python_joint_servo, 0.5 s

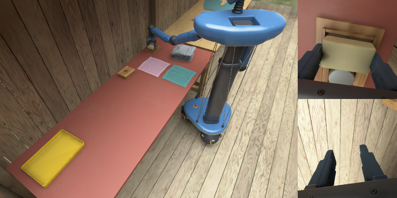R joints 21 -11 119 0 -99 -3, 378 -329 734, 15 -6 -99, 31 95 -1, 44. L joints 46 51 51 0 -101 -81, 512 667 855, 1 0 -100, 58 82 1, 84. Torso joints 589. Base. Camera -1462 639 2055, 69 3 -73, 1 -100 -3
right.servo_j([0.365, -0.183, 2.076, 0.001, -1.734, -0.055])
right.gripper.move(0.044)
left.servo_j([0.809, 0.884, 0.889, 0.006, -1.765, -1.422])
left.gripper.move(0.084)
torso.move(0.589)
base.move(0.000, 0.000, 0.000)

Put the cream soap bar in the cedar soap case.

left.servo_j([0.810, 0.887, 0.877, 0.004, -1.759, -1.420])
left.gripper.move(0.080)
